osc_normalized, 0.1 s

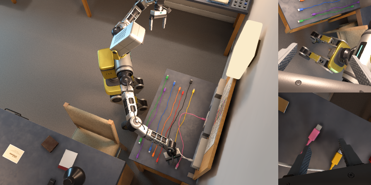R 283 -748 41, 5 -34 -94, -99 -14 0, 58. L 337 130 464, -20 -53 -82, -84 -34 43, 110. Base. Camera 133 -1011 1823, 0 43 -90, 98 -15 -8

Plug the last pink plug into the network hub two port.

[0.048, -0.022, 0.000, 0.000, 0.000, 0.000, -0.05, 0.000, 0.000, 0.000, 0.000, 0.000, 0.000, -1.00, 0.000, 0.000, 0.000]
